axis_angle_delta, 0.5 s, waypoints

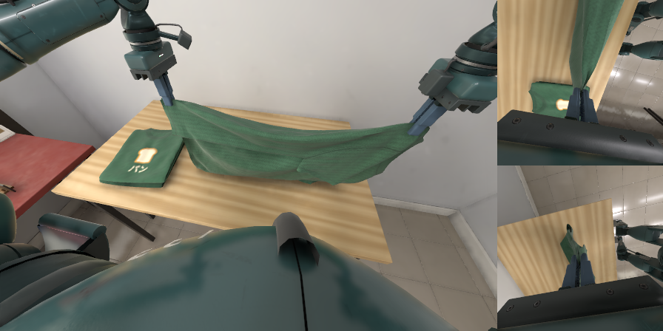R 478 -284 350, 0 1 -100, -100 -1 0, 5. L 479 318 348, -1 -2 -100, -100 -1 1, 4. Base. Head 12 50. Camera 105 16 580, 63 13 -77, 21 -98 0

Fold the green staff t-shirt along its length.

right position: 0.0 0.0 3.5; gripper: 0.6
left position: 0.0 0.0 3.5; rotation: 0.32 0.18 0.93 0.1; gripper: 0.0
base: 0.0 0.0 0.0
head: -0.1 -0.2
